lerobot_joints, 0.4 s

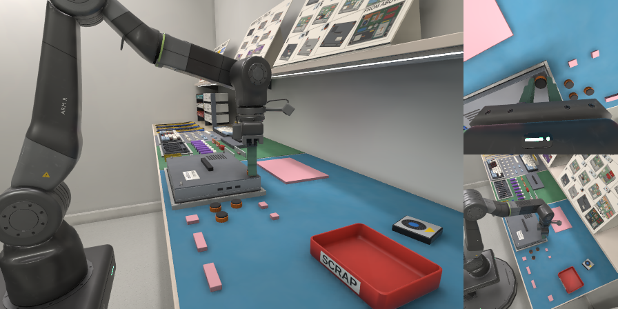R joints -6 26 81 0 73 -156, 538 -12 65, 0 0 -100, -31 -95 0, 24. Torso joints 257. Base. Camera 321 -582 256, 27 93 -24, 96 -29 -3
{"j1.pos": -6.4, "j2.pos": 26.0, "j3.pos": 81.3, "j4.pos": -0.1, "j5.pos": 72.7, "j6.pos": -155.6, "grip.pos": 22, "t1.pos": 256.5, "forward.pos": 0.0, "left.pos": 0.0, "turn_left.pos": 0.0}

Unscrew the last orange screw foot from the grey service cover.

{"j1.pos": -6.4, "j2.pos": 26.0, "j3.pos": 81.2, "j4.pos": -0.1, "j5.pos": 72.8, "j6.pos": -168.3, "grip.pos": 36, "t1.pos": 256.6, "forward.pos": -0.1, "left.pos": 0.0, "turn_left.pos": 0.0}
